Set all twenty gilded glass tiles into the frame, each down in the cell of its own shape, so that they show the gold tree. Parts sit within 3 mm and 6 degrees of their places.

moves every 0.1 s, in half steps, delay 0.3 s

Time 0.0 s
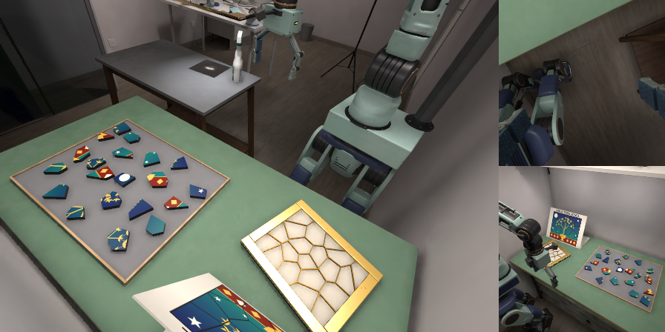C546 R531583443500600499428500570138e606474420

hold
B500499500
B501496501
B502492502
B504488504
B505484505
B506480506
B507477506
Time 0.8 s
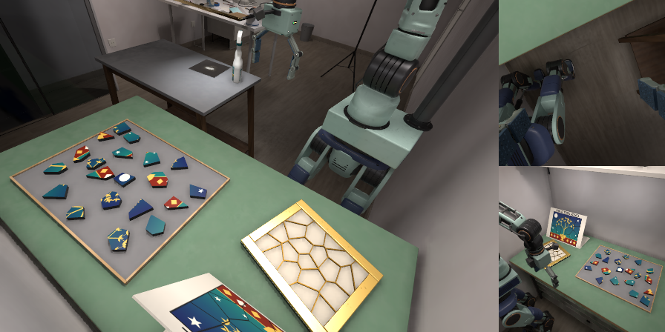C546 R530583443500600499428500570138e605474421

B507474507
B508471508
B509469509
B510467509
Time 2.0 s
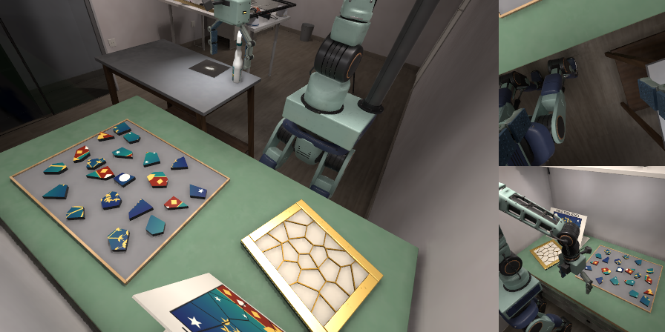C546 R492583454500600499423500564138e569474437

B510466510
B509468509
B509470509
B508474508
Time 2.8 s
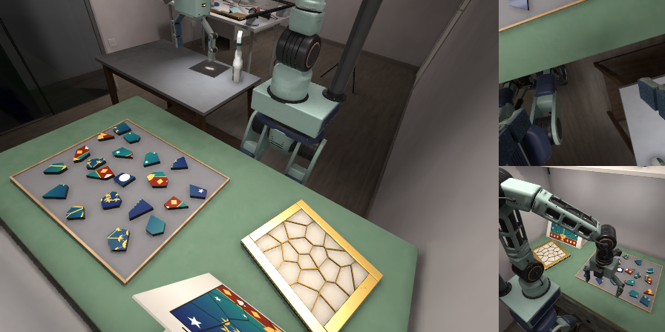C546 R463583460500600499419501559138e540474448

B503491503
B501495502
hold
hold
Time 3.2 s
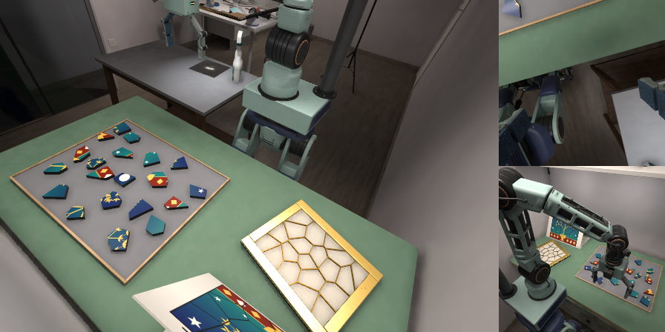C546 R455583462500600499419501558138e533474451

hold
hold
hold
hold
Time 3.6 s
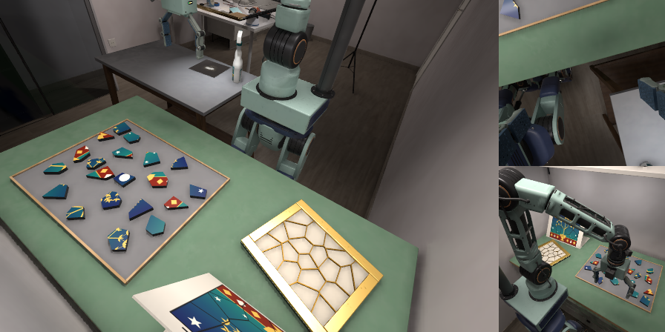C546 R454583462500600499418501558138e532474451

Re500500509
hold
Re503502519
Re504502526
Re504504530
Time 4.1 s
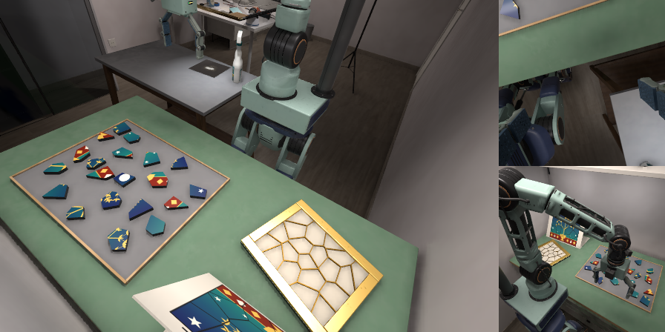C546 R454583462500600500419500558138e532474452

Re504504535
R504500495500498500500e508506536
R511502485500494500500e511506534
R521502468500488500500
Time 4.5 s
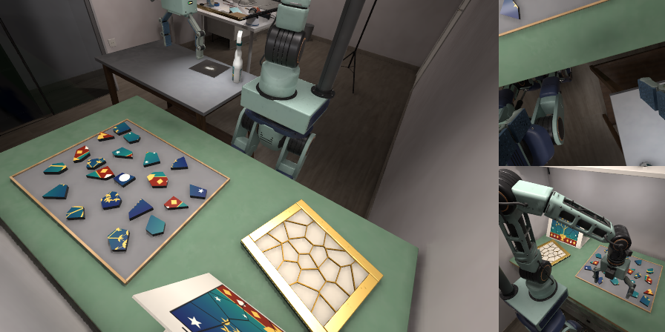C546 R454583462500600499418500558138e533474457

R536502444500480500500
R548504427500472500500
R555504415500468500500
R558504410498466499500
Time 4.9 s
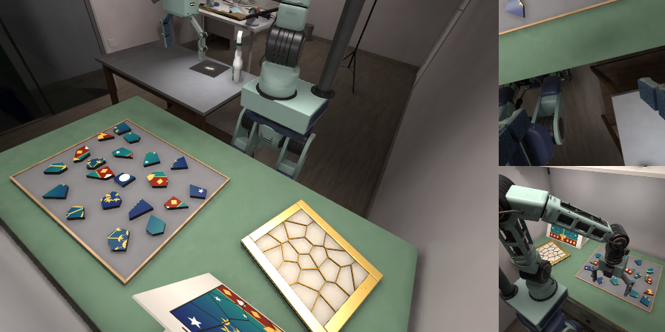C546 R456583458500600499416500554138e535475465

R559504408498464499500
R559504408498464499500e496506523
R560504406499464497500e487504514
R559504408499466497500
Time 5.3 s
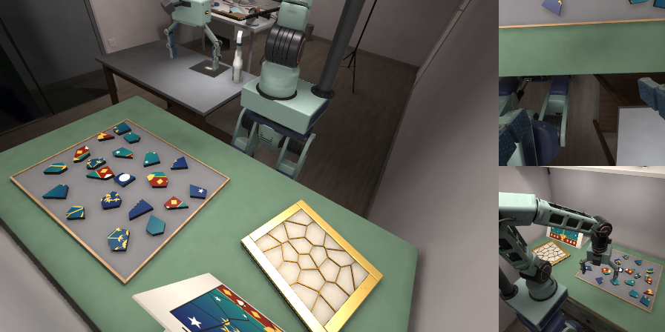C546 R468584441499600500406499533138e542478473

R561504407497466497500
R561504407496466498500
R560506406496464498500
R560504406499464497500
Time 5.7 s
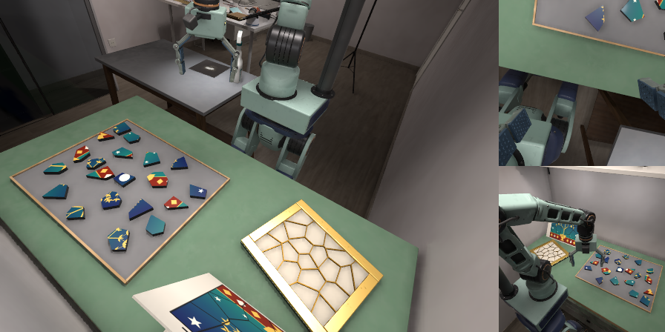C546 R479584424499600501401499510138e540478475

R559504408499466497500
R561504407496464498500
R561504407496464498500
R558504410499466497500
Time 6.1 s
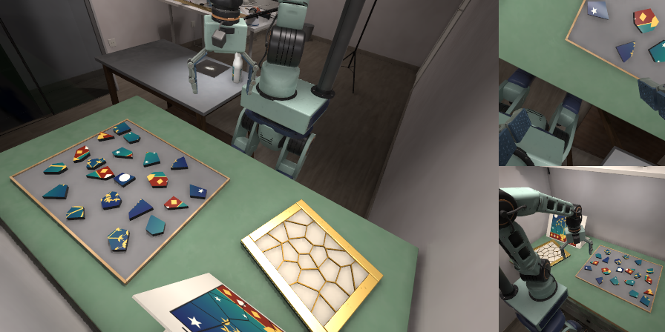C546 R494585402499600501402499481138e535476468

R554504413499468497500
R545502428496474498500
R530502452496482498500
R517500472498490499500
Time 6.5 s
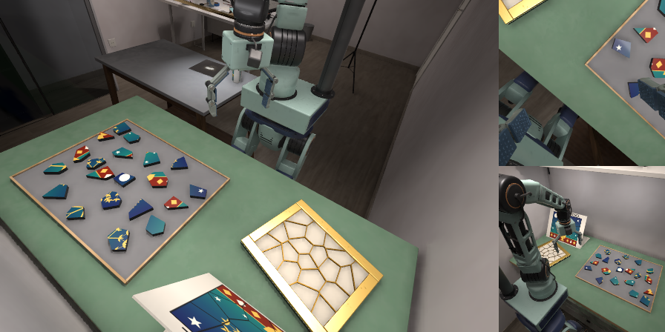C546 R507586383499600501410500456138e533474454

R506500487
R502500496
hold
hold
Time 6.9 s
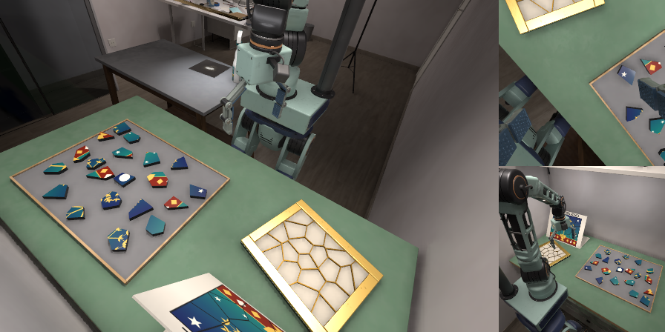C546 R514587371499600501418500443138e534473445

R498500499
R495500498500506500500
R486500492500518500500
R473502486499532502500
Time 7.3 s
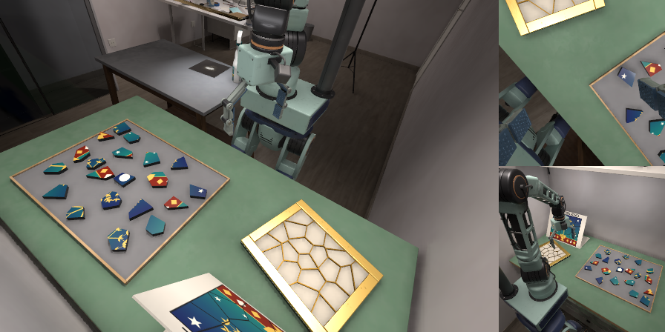C546 R514587371499600500418500443138e534473445

R462504483498544504500
R454504480500554504500
R447506476501564503500
R441510476499572502500e488504453
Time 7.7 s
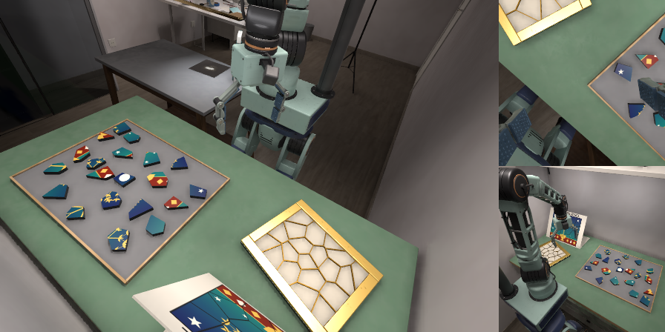C546 R510587369499600500409499459138e534474442

R435514480497576503500e478506457
R429516482497580503500e470510458
R433518483497576501500e468512459
R436518487498572499500e465512465
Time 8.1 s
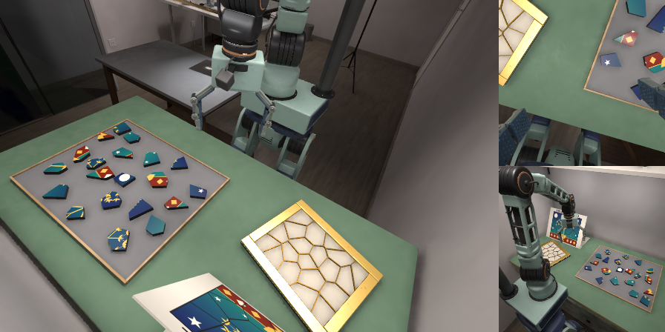C546 R499589364497600502400497507138e533474433

R441518491496564498500e464512473
R450518493496556498500e465510480
R460514495496546498500e469508486
R470510498498534499500e477506492
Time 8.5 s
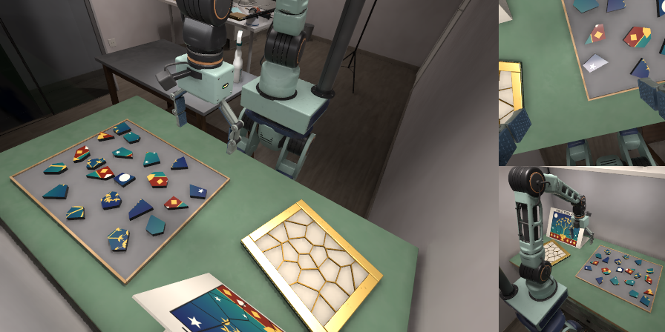C546 R484593360499600502420498560138e526477424

R480506500498520499500
hold
hold
hold
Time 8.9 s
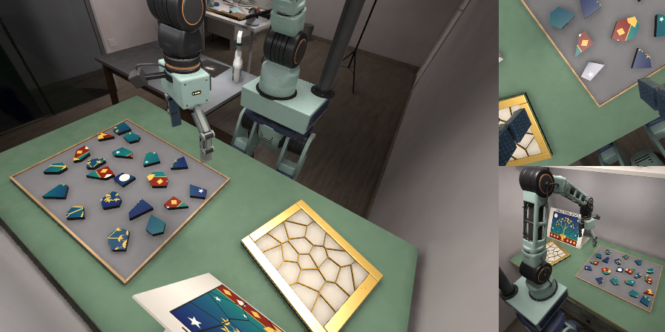C546 R477595360501600501441500580138e519479420

hold
R500510500500492500460
R501524503500484500460
R501546507500470500460
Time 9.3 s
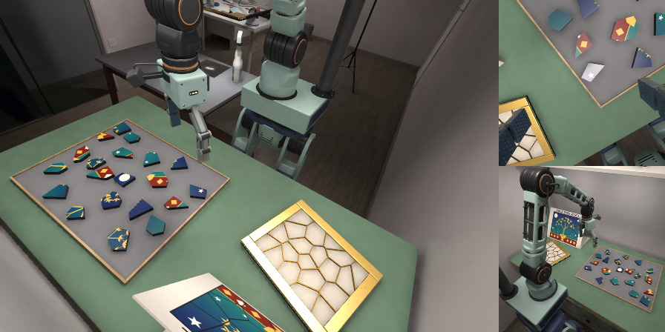C546 R476596360501600500443500582138e519479420

R502564510500458500460
R503578512500450500460
R503586512500444500460
R504586515500442500471
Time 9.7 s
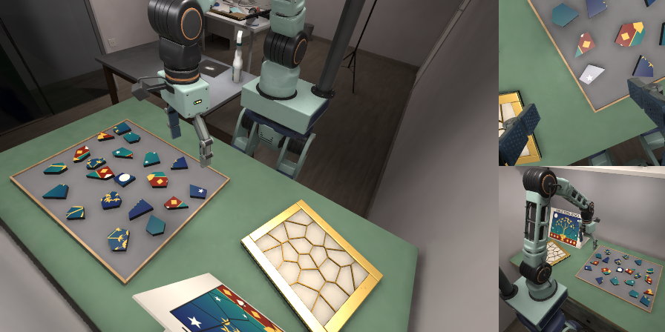C546 R476603361501600500430500572112e517480418

R504588515500442500500
R502586514499444502500
R504586515499442502500
R505580513500446500500
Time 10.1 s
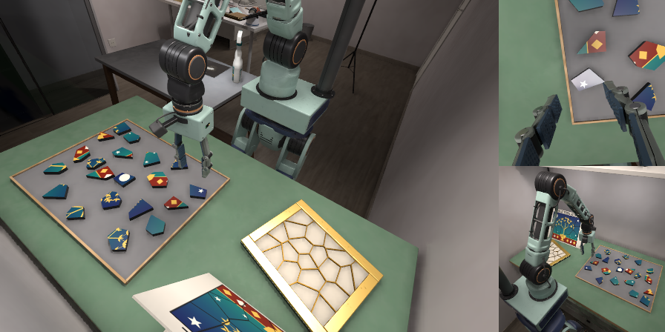C546 R477621364501600501407501537061e509485412

R502570510500454500500
R503552508498466499500
R502532505498478499500
R500514504
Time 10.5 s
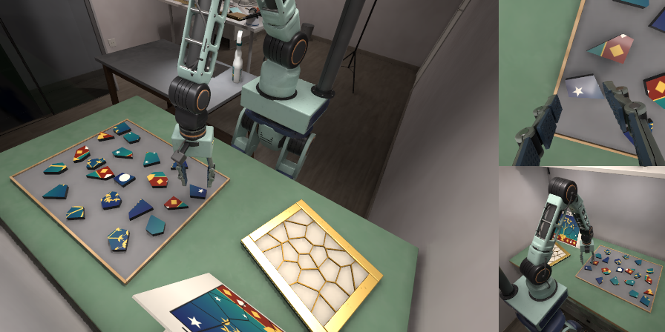C546 R478638366500600501400500500061e500492405

hold
hold
hold
R499508502
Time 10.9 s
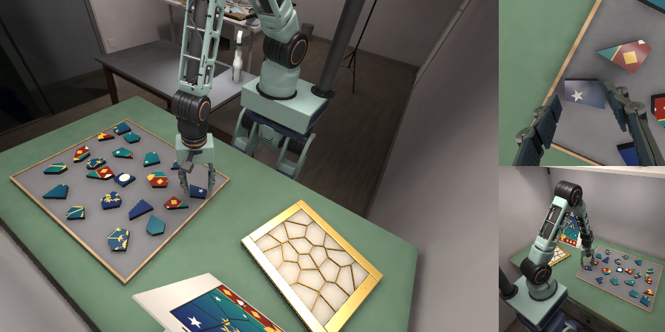C546 R478646367501600500402501482061e495497402

R498516504
R498518504
R497514501
R500510500
R500506500
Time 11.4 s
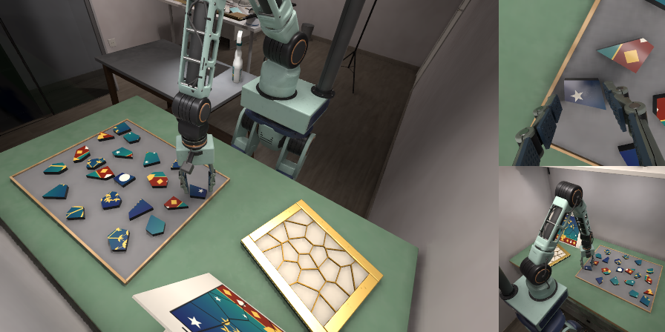C546 R478647368501600500402501483061e494498401

hold
R500500500500500500487
hold
hold
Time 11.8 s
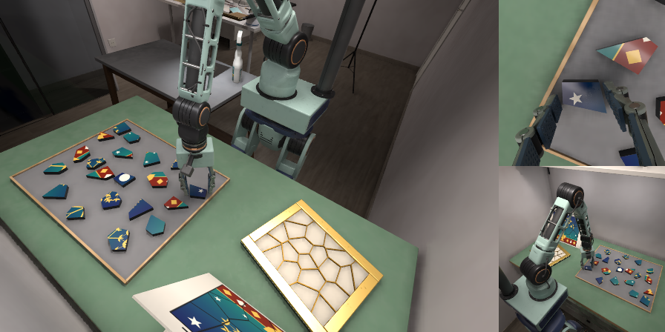C546 R478650368501600500402501483061e493499400

hold
hold
R500492500
R500484500
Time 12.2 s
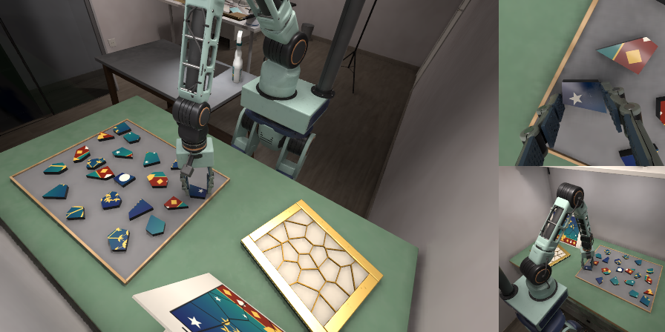C546 R478650368501600500402501483053e493499400

R503472499500504500500
R507464494500510500500
R517462486500522500500
R528466475500536500500
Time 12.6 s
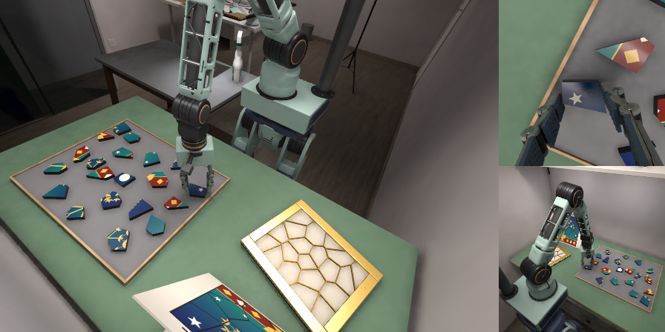C546 R478647368501600500401501483053e494498401

R539478467500550500500
R546488461500560500500
R548496460500564500500
R548500460500564500500
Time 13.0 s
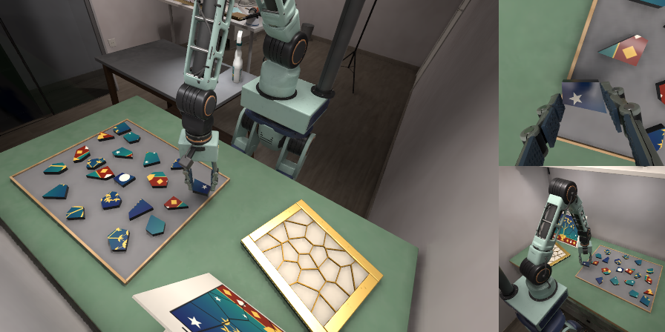C546 R482640364501600500400501504053e500493403

R548500462500564500500
R548500462500562500500
R548500460500562500500
R548500460500562500500
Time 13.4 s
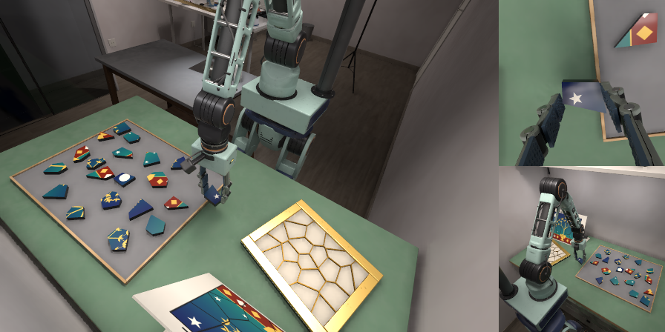C546 R493639356501600500413500550053e511493396

R548498460499562502500
R548498462499564502500
R548500460498564499500
R548500462498564499500
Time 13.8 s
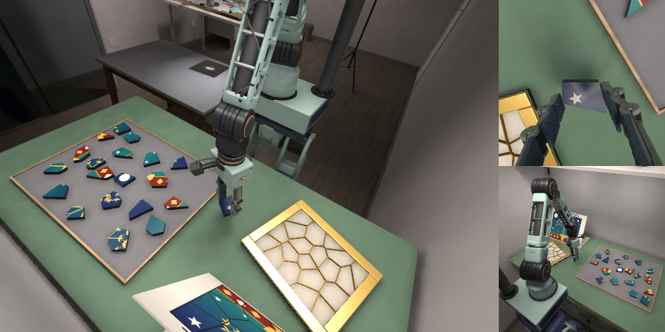C546 R502639348501600501441500581053e521494390

R548500462500564500500
R550502461500564500500
R548506460500564500500
R548510462497562501500
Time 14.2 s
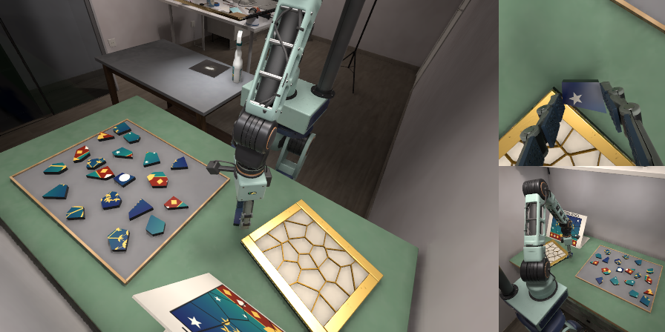C546 R512639340501600500485500599053e533497385

R545514463497558501500
R541516468500552500500
R530514476500540500500
R517508486498524499500
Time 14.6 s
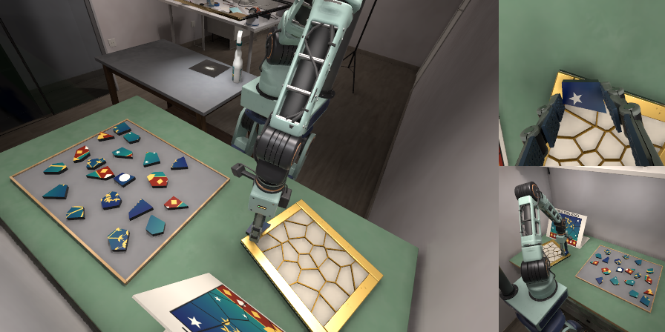C546 R524641331500600500537500593053e544501381

R507502494498510499500
hold
hold
R500500500500500500500
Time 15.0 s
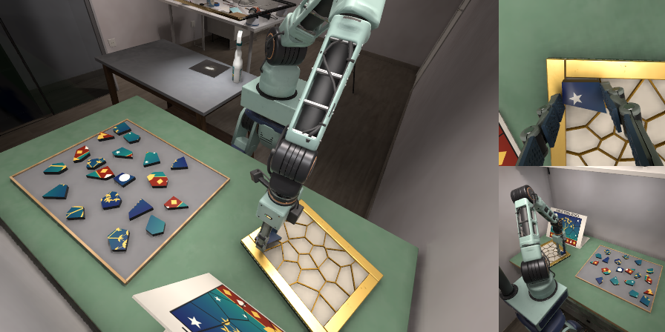C546 R529644327500600500559500581053e552506378

hold
R502502501500502500500
R504504500500504500500
R504508500
R502510501
R500510500
